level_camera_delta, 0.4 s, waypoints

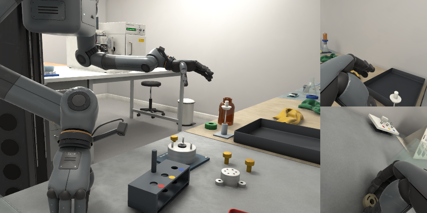R -137 321 442, 1 100 0, 4 0 -100, 26, tips 17 22 124, 25 64 124, 6 65 125, -13 41 63. L 163 122 1130, 45 64 -63, -89 32 -32, 96, tips 17 13 122, 29 -106 123, 6 -107 125, -18 -107 121. Base. Camera 337, 1 21 98, 100 -4 0

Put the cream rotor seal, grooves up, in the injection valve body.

R500494500500499500485t501507499i500498500m500498499r500501497 L499500499 B500500500
